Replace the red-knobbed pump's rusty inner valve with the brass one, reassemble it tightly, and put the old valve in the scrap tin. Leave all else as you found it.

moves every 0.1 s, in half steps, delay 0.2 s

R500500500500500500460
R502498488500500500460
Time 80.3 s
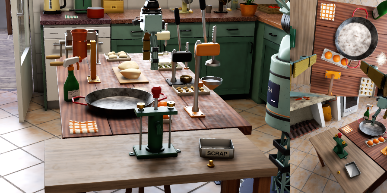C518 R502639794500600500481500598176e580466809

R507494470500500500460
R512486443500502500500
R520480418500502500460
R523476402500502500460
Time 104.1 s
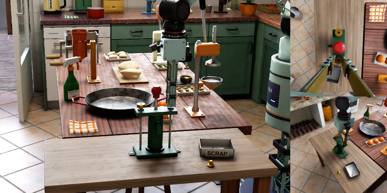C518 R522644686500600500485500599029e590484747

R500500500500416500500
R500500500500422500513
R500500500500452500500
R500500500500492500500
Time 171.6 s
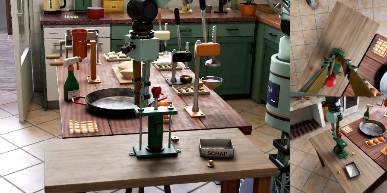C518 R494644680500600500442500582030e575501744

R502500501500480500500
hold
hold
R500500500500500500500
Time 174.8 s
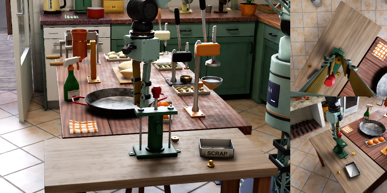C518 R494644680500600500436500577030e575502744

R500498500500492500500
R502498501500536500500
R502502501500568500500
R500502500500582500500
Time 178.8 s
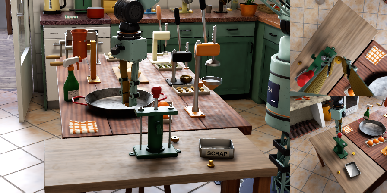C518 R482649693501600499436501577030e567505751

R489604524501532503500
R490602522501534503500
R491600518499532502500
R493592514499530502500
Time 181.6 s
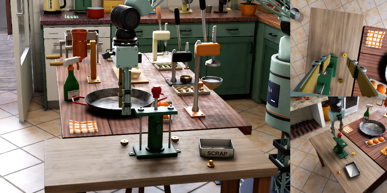C518 R478653689500600500480500598074e564511748

R583470482
R599478485
R596490493
R581502500
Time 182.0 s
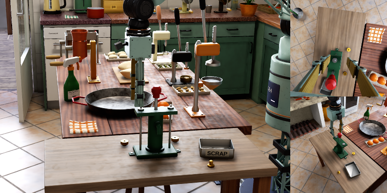C518 R493641683499600500480500598074e573501746

R552522502
R527538501
R510556502
R502562501
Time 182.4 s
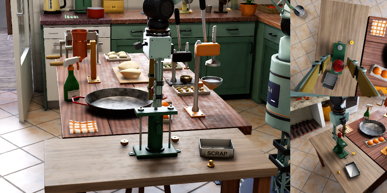C518 R507642683498600499480500598074e583491746

R500550500
R500536500
hold
R500504500
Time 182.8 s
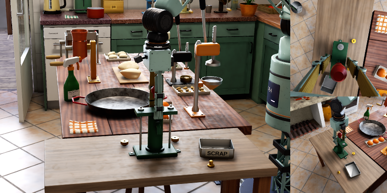C518 R508654683500600500480500598074e580497743

hold
R500500500500500500468
hold
hold
hold
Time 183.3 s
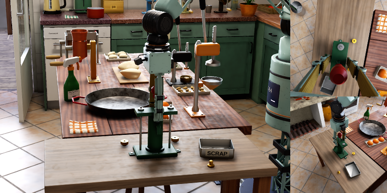C518 R508656683500600500480500598074e579498743

hold
hold
hold
hold
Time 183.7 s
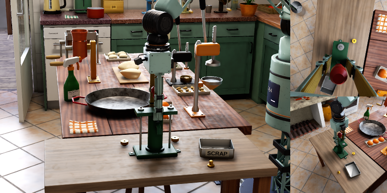C518 R508656683500600500480500598057e579498743

R500486500
R500472500
R500452500
R498438499
R498428499
R501436498
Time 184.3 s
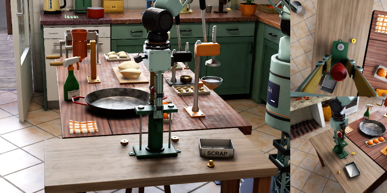C518 R508652683501600500480500598057e580496743

R502448494
R502466488
R504476478
R505480468
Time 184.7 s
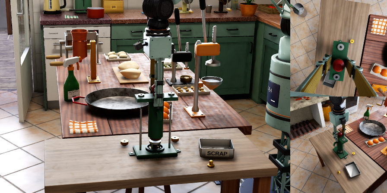C518 R508641683500600500480500598057e583491746

R509490452
R512498443
R515512435
R515520435
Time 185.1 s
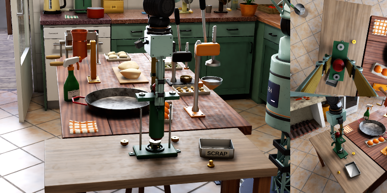C518 R509639676501600501480499598057e584493742

R513528436
R512530445
R509530458
R506528472
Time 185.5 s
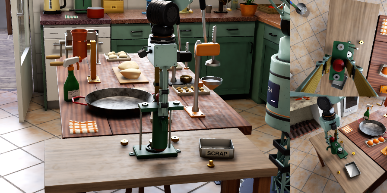C518 R512645662501600501480499598057e585501733

R504528489
R501530496
R501528503
R499522502
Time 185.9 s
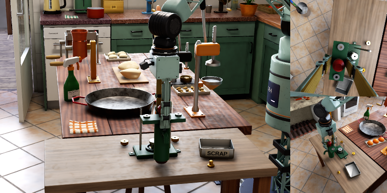C518 R514654656500600500480500598057e584508728

R499510502
R500502500
R502498501
hold
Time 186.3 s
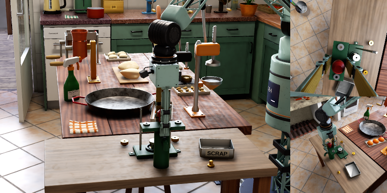C518 R513660656500600500480500598057e582511727

hold
R500490500
hold
hold
hold
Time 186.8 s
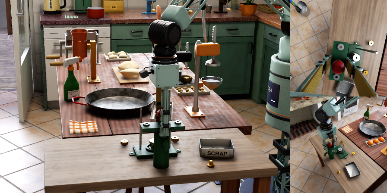C518 R514660656500600500480500598057e583511727

hold
hold
hold
hold
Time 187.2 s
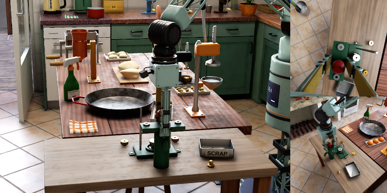C518 R514660656500600500480500598057e582511727

R502498501500500500517
hold
hold
R499502502
R499500502
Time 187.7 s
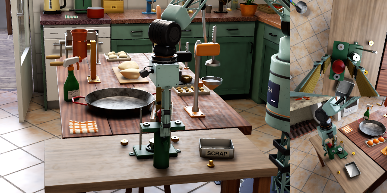C518 R514660656500600500480500598068e583511727

R500486500
R502470501
R502454501
R499442502
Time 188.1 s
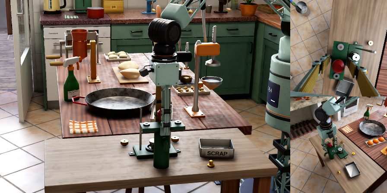C518 R514658656500600500480500598075e583510727

R499428502
R501420504
R501430509
R498448518
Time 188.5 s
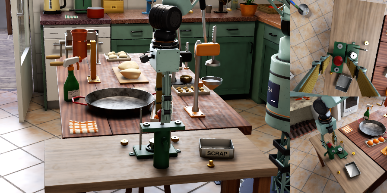C518 R514645656500600500480500598075e585504730

R494468534
R491480548
R489492560
R487504565
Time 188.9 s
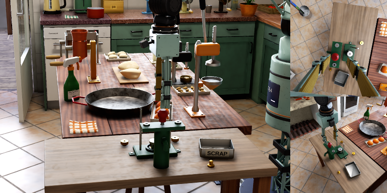C518 R513634661500600500480500598075e588497735

R488518557
R490534543
R492560533502500501500
R492582527502500501483
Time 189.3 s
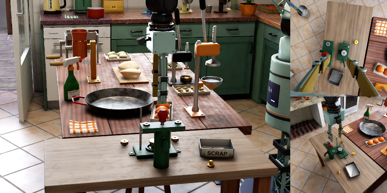C518 R511635673500600499480501598075e586491742

R495598524
R494606521
R494608521
R496600518
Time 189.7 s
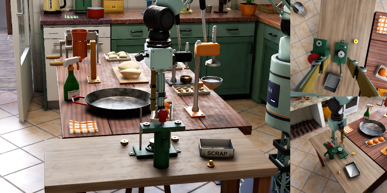C518 R509651679500600500480500598074e581497741

R497578514
R498550510
R499522504
hold
